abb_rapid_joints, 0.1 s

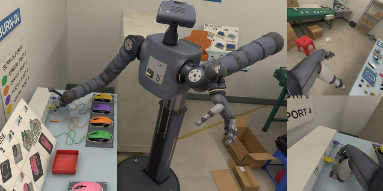R joints 10 30 -16 94 -12 -109 145, 454 -457 32, 36 -29 -88, -62 -78 0, 12, tips 17 28 106, 17 66 108, 6 43 74, -10 40 66, -21 39 59. L joints 35 145 -26 142 83 -65 167, 339 487 465, 74 11 -66, 35 -90 24, 96, tips 15 12 123, 21 -106 124, 4 -106 125, -13 -107 122, -28 -104 102. Torso joints 771. Base. Camera 1020 749 991, -63 -56 -53, -72 68 14
T_ROB_R: MoveAbsJ [9.6,30.1,-16.4,93.8,-12.3,-109.2,144.6], vmax, fine, tool0;
T_ROB_R: g_MoveTo 11.8;
T_ROB_R: Set_thumb [17.1,27.9,106.1];
T_ROB_R: Set_index [17.4,66.1,107.8];
T_ROB_R: Set_middle [6.4,43.4,73.9];
T_ROB_R: Set_ring [-9.8,40.4,66.2];
T_ROB_R: Set_little [-21.5,39.4,59.1];
T_ROB_L: MoveAbsJ [35.5,145.1,-26.1,141.7,83.1,-64.8,167.3], vmax, fine, tool0;
T_ROB_L: g_MoveTo 96.0;
T_ROB_L: Set_thumb [15.0,12.0,123.1];
T_ROB_L: Set_index [21.1,-105.6,124.2];
T_ROB_L: Set_middle [4.0,-106.2,125.3];
T_ROB_L: Set_ring [-12.6,-106.9,121.5];
T_ROB_L: Set_little [-28.2,-104.4,102.2];
Set_torso [770.9];
Set_base [0.0,0.0,0.0];

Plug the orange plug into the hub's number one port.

T_ROB_R: MoveAbsJ [9.8,29.6,-16.7,97.1,-13.0,-112.7,144.0], vmax, fine, tool0;
T_ROB_R: g_MoveTo 16.7;
T_ROB_R: Set_thumb [17.0,24.6,106.1];
T_ROB_R: Set_index [17.4,69.4,107.8];
T_ROB_R: Set_middle [6.4,43.4,74.1];
T_ROB_R: Set_ring [-9.9,40.4,65.6];
T_ROB_R: Set_little [-21.6,39.5,58.6];
T_ROB_L: MoveAbsJ [35.5,145.1,-26.2,141.7,83.1,-64.8,167.3], vmax, fine, tool0;
Set_base [0.1,0.0,0.0];
